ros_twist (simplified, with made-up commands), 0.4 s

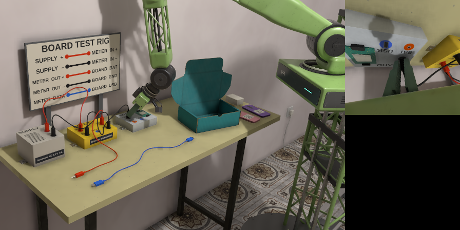R 774 -192 846, 53 -23 -82, 40 92 0, 10. Base. Camera 878 1272 1502, -18 -90 -40, -98 16 8

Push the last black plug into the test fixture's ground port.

twist: {linear: {x: 0.000, y: 0.000, z: 0.003}, angular: {x: 0.01, y: 0.00, z: 0.00}}
gripper: {position: 0.000}
cmd_vel: {linear: {x: 0.000, y: 0.000}, angular: {z: 0.000}}
